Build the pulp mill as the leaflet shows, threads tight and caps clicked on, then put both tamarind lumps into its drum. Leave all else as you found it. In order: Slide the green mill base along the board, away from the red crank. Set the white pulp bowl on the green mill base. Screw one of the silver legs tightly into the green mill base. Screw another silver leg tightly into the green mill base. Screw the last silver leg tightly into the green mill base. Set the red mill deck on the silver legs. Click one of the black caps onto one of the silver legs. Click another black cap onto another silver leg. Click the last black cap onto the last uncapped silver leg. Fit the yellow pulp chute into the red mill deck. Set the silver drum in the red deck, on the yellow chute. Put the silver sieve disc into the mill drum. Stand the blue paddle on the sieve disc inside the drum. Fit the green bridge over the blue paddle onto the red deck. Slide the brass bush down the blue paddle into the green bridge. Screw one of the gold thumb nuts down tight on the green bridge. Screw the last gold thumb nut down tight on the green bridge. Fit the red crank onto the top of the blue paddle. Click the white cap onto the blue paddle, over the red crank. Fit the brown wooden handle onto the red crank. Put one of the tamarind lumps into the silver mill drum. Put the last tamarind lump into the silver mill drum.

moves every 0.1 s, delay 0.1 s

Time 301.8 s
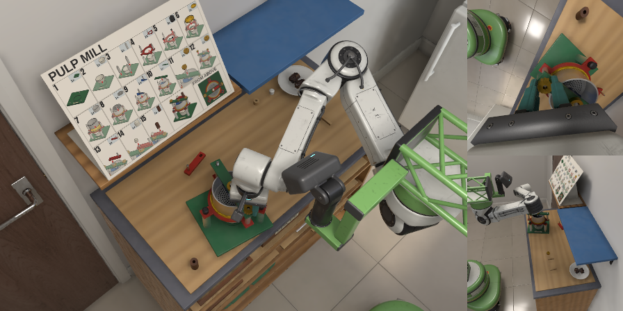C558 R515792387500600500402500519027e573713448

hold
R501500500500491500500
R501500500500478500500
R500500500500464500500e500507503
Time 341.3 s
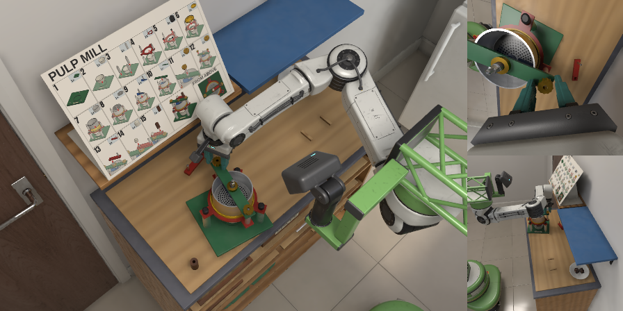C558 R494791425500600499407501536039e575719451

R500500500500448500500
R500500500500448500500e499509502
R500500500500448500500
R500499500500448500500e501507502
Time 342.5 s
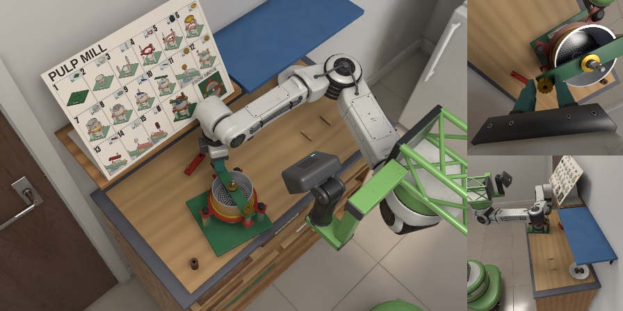C558 R494791425501600501531500405039e574730454

R500500500500458500500
R500499500500471500500
R500500500500486500500
R500500500
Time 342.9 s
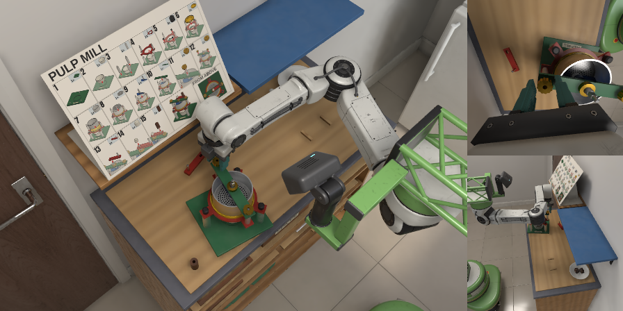C558 R494791425501600501577500436039e574733454

hold
R500499499500501500461
hold
hold
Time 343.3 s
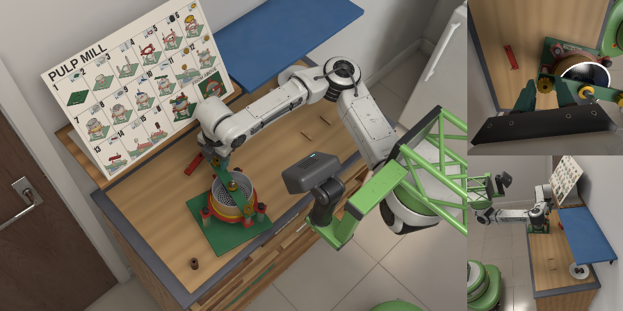C558 R494791425501600501581500441039e574733454

hold
hold
hold
R501500500
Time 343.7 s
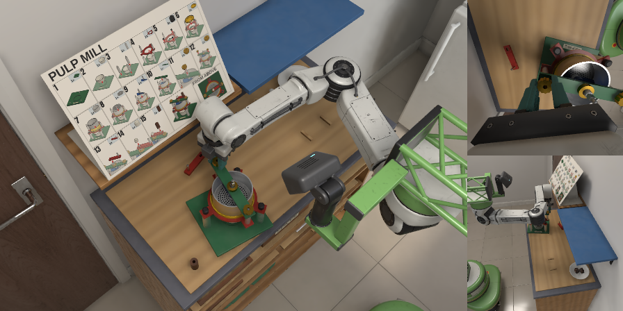C558 R494791425501600501580500441027e574733454

hold
R501500500500507500500
R501500500500520500500e502494500
R501500500500534500500
R501500500500545500500
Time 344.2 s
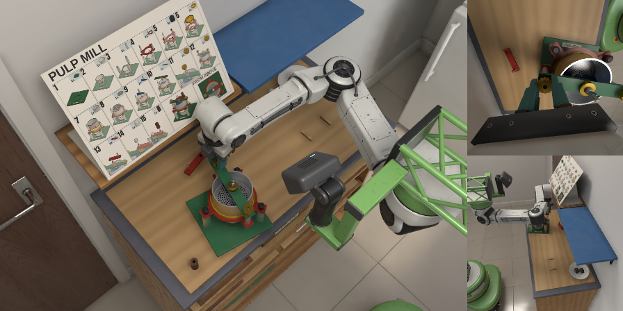C558 R494791425501600501572500431027e574732454

R501500500500551500500e500494499
R501500500500552500500
R501500500500553500500e501492499
R501500499500553500500
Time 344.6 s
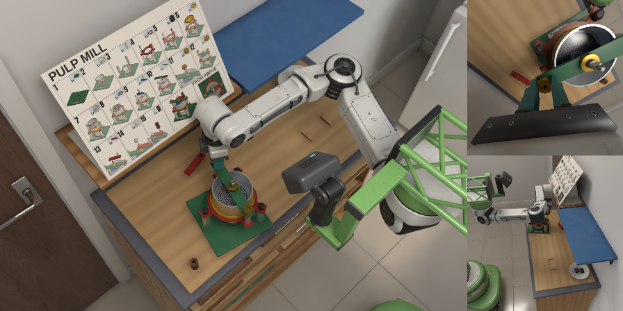C558 R494791425501600500513500401027e574730453

R501500499500553500500e499491498
R501500499500553500500
R501500499500553500500
R501500499500553500500e501490498
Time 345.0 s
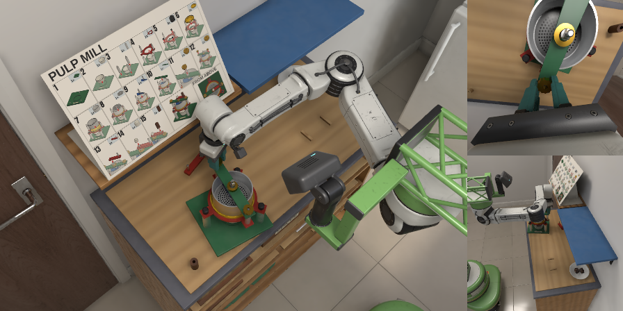C558 R494791425501600500441500419027e574726453

R501500499500553500500
R501500499500553500500e500488497
R501500499500553500500
R500500499500553500500
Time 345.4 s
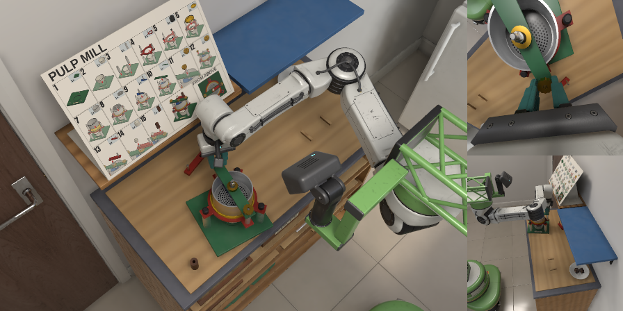C558 R494791425500600499404500473027e575722452

R500500499500549500500e500490497
R500500499500542500500
R500500499500529500500
hold
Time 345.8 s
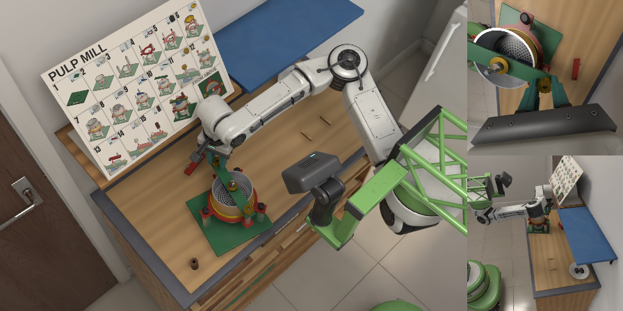C558 R494791425500600499413500549027e575719451

R500500499499503500500
hold
R500500499500500500500
hold
hold
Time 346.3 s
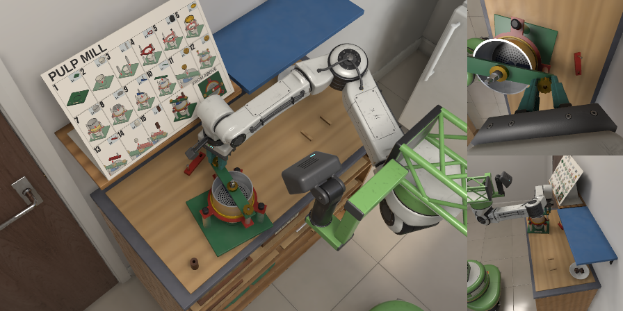C558 R494791425499600499420500560027e575718451

R500500499500499500512
hold
hold
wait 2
R501499500500500500500
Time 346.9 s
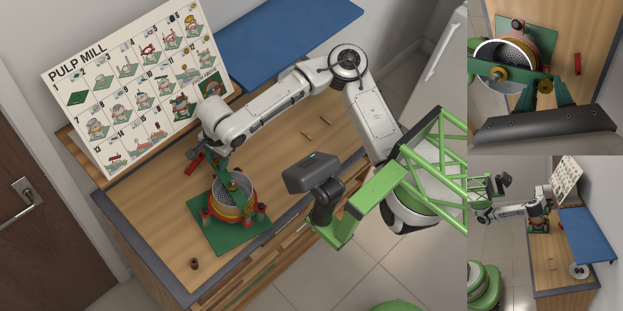C558 R494791425499600499419500559039e575718451

R501499501500498500500
R500499501500486500500e500500500
R500500500500473500500
R500500499500460500500
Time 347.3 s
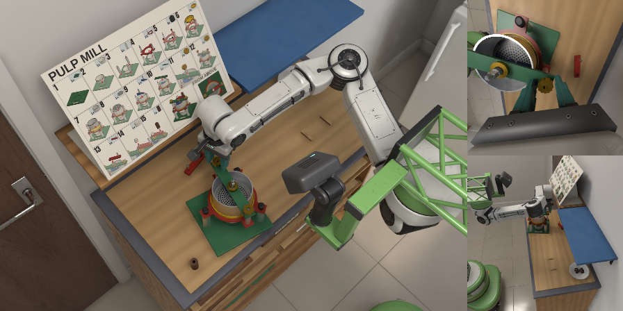C558 R494791425500600499412500548039e575718451

R500500500500452500500e500510503
R500500500500449500500
R501500500500448500500e499509502
R500500500500448500500
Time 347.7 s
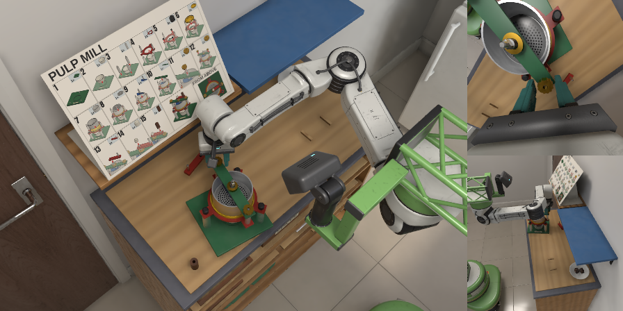C558 R494791425500600499402500482039e575722452

R500499500500448500500
R500500500500447500500e498508501
R500500500500447500500
R500499500500448500500e499507501
